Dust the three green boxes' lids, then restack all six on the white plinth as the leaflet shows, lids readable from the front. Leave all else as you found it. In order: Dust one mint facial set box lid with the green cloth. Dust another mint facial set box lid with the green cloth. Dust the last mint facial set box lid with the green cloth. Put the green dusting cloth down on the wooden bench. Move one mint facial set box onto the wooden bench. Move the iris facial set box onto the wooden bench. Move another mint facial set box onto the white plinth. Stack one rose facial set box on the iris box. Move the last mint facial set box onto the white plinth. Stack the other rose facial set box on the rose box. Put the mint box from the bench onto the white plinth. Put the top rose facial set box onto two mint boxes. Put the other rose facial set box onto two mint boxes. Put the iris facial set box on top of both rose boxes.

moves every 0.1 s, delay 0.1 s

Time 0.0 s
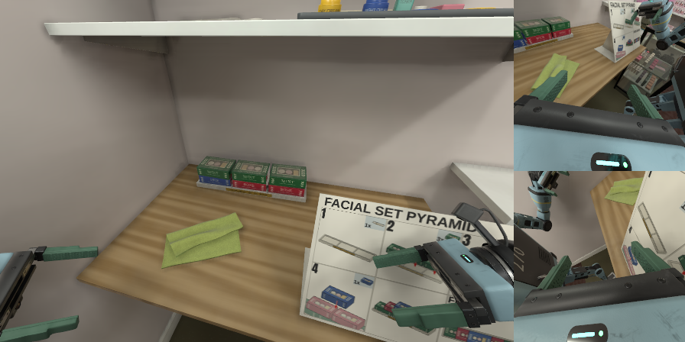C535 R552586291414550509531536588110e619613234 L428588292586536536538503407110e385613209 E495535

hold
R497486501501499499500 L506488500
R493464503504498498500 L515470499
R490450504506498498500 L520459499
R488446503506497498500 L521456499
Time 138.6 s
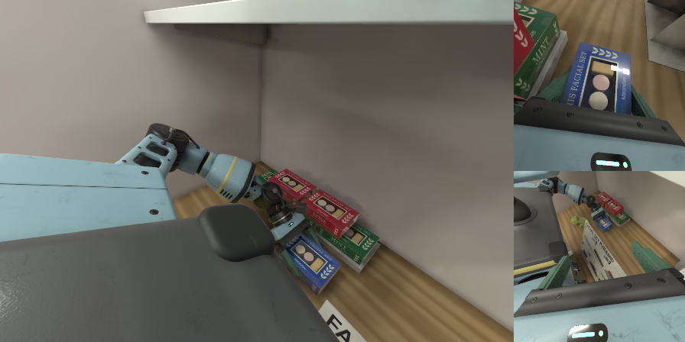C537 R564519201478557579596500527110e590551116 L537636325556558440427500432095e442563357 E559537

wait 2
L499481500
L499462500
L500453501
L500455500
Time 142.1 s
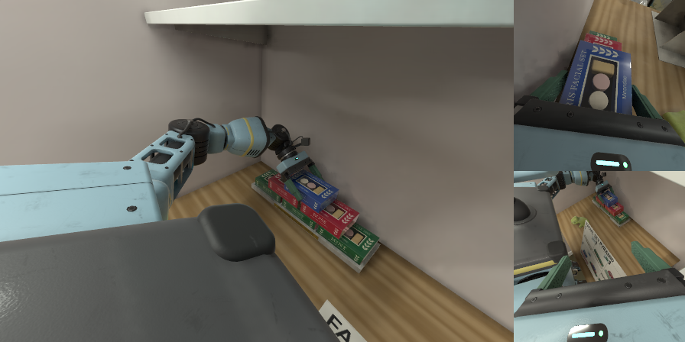C537 R564519201478557579596500527110e590552116 L545612372554558439425500433109e457561359 E559537

hold
hold
L499483500e495490501
L497467499500499500500e489483502
L489465495501495500500
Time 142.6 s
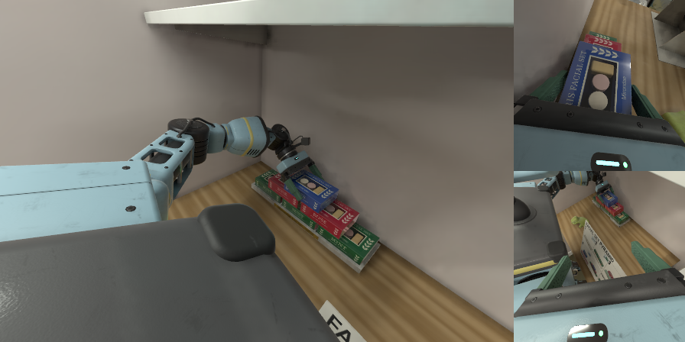C537 R564519201478557579596500527110e590552115 L544609372554557439425500433109e456559359 E559537

L478473491500490500500
L467481488500484500500
L461486485500481500500
L457488483500480500500
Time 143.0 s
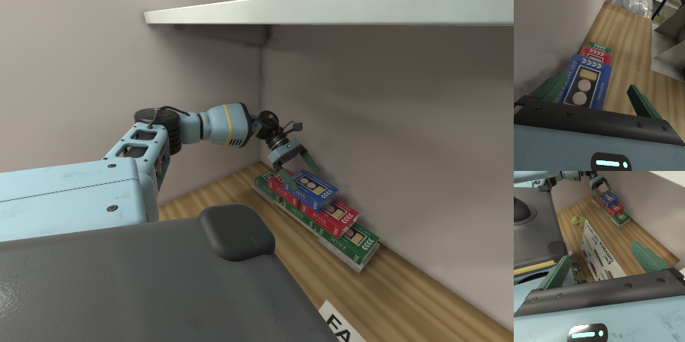C537 R564519201478557579596500527110e590552116 L536597368563558448436500423109e438553357 E559537

L457489483499480500500
L457488483499480500500
L457488484500480500500
L457489484500480500500e447487450
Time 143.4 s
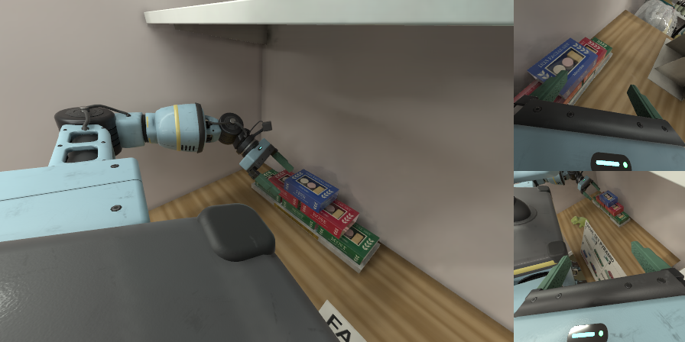C537 R564519201478557579596500527110e590552116 L518592361576557470463500407109e409547342 E559537

L457489484500480500500e453487446
L465491487500484500500
L476493491500489500500
L488498496499494500500
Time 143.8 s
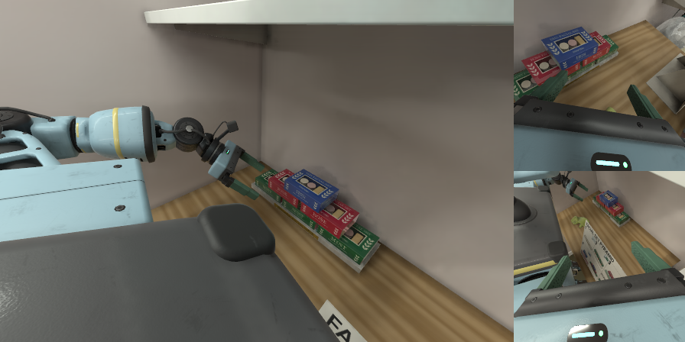C537 R564519201478557579596500527110e590551116 L500587354582557493491501400109e390541321 E559537

hold
L500500500
hold
hold
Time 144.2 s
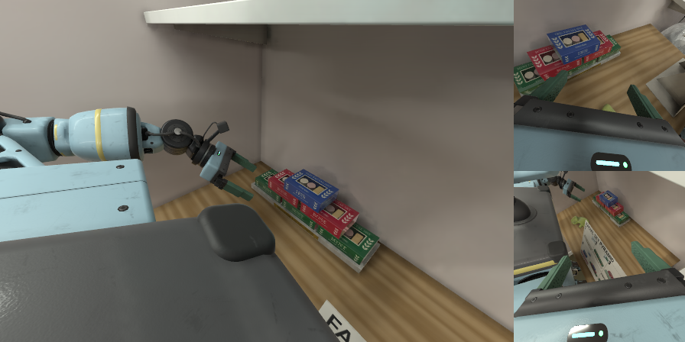C537 R564519201478557579596500527110e590551115 L497586353582557497496500400109e387539316 E559537

hold
hold
hold
hold
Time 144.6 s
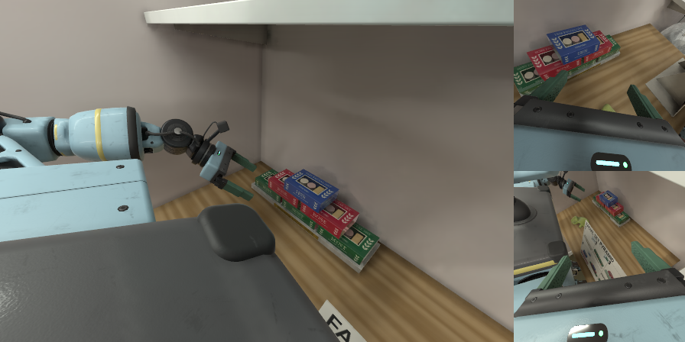C537 R564519201478557579596500527110e590551116 L497586353582557497496500400109e387539316 E559537

hold
hold
hold
hold
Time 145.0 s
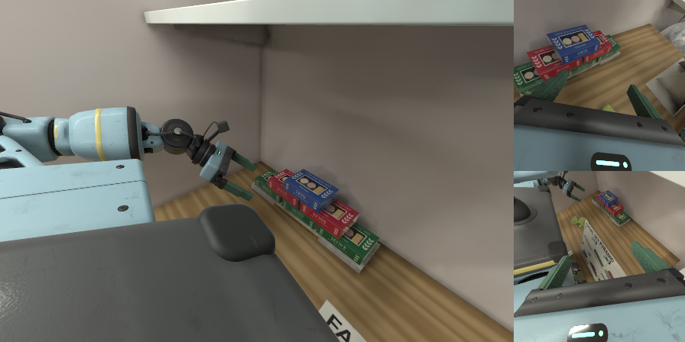C537 R564519201478557579596500527110e590551116 L497586353582557497496500400109e387539316 E559537

done
